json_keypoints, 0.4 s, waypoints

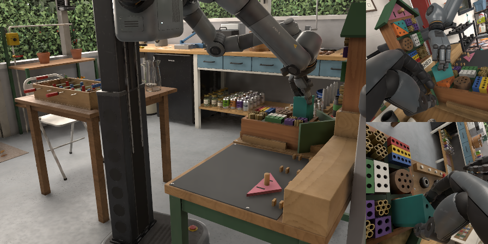R 627 -9 155, 34 19 -92, -52 86 -2, 31, tips 17 21 124, 25 68 125, 6 69 125, -13 41 62. L 570 205 210, -7 -53 -85, -52 74 -42, 10, tips 17 -34 123, 25 -60 124, 6 -60 125, -14 -60 121. Base. Camera 702 -1224 441, -38 88 -29, 92 39 -3
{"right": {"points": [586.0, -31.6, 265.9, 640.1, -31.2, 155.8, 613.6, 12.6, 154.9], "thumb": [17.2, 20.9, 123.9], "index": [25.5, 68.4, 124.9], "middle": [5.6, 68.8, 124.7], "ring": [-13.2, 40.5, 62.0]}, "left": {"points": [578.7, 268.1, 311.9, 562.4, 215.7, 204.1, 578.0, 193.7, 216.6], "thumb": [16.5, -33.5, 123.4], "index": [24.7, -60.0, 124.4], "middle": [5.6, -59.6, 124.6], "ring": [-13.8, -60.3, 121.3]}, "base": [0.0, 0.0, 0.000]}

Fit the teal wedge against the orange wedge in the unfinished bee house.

{"right": {"points": [585.9, -32.1, 261.0, 636.4, -25.5, 150.8, 617.4, 5.9, 150.1], "thumb": [17.8, 25.9, 123.3], "index": [25.1, 65.7, 124.7], "middle": [5.6, 66.8, 124.5], "ring": [-13.1, 40.4, 62.5]}, "left": {"points": [578.8, 267.1, 311.8, 562.4, 214.6, 204.1, 577.9, 192.7, 216.5], "thumb": [16.4, -33.6, 123.8], "index": [24.5, -59.6, 125.3], "middle": [5.6, -60.4, 125.0], "ring": [-13.9, -60.9, 121.2]}, "base": [0.0, 0.0, -0.001]}
